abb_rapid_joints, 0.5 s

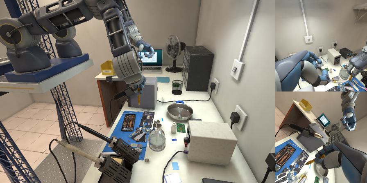R joints -21 71 -48 97 -86 -89 25, 687 -99 235, 1 16 -99, 9 98 16, 0, tips 14 36 103, 20 46 105, 3 48 105, -9 32 49. L joints 21 40 14 121 -66 -38 76, 701 57 356, 0 -71 -71, -100 0 0, 14, tips 14 -21 91, 14 -58 92, 5 -36 62, -9 -34 55. Torso joints 723. Camera 813 -630 516, -21 87 -45, 98 20 -6
T_ROB_R: MoveAbsJ [-20.7,70.6,-47.8,96.7,-86.1,-89.1,25.3], vmax, fine, tool0;
T_ROB_R: g_MoveTo 0.0;
T_ROB_R: Set_thumb [14.4,35.7,103.0];
T_ROB_R: Set_index [19.9,45.9,104.7];
T_ROB_R: Set_middle [3.4,48.1,104.8];
T_ROB_R: Set_ring [-8.5,31.7,49.5];
T_ROB_L: MoveAbsJ [20.7,39.8,13.9,121.4,-66.2,-38.2,75.6], vmax, fine, tool0;
T_ROB_L: g_MoveTo 13.8;
T_ROB_L: Set_thumb [14.1,-20.7,90.6];
T_ROB_L: Set_index [14.3,-57.8,91.6];
T_ROB_L: Set_middle [5.5,-36.4,62.1];
T_ROB_L: Set_ring [-8.6,-33.8,55.1];
Set_torso [722.6];

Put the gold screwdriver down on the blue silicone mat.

T_ROB_R: MoveAbsJ [-18.1,65.1,-42.5,110.6,-66.2,-82.7,49.5], vmax, fine, tool0;
T_ROB_R: Set_thumb [12.6,47.4,98.1];
T_ROB_R: Set_index [18.0,38.4,101.7];
T_ROB_R: Set_middle [4.2,37.8,99.8];
T_ROB_R: Set_ring [-8.5,31.6,49.5];
T_ROB_L: MoveAbsJ [16.3,41.8,13.7,122.6,-57.5,-38.7,69.1], vmax, fine, tool0;
T_ROB_L: g_MoveTo 14.1;
T_ROB_L: Set_thumb [14.4,-20.8,90.7];
T_ROB_L: Set_index [15.1,-57.7,91.7];
T_ROB_L: Set_middle [5.5,-36.4,61.7];
T_ROB_L: Set_ring [-8.6,-33.7,54.4];
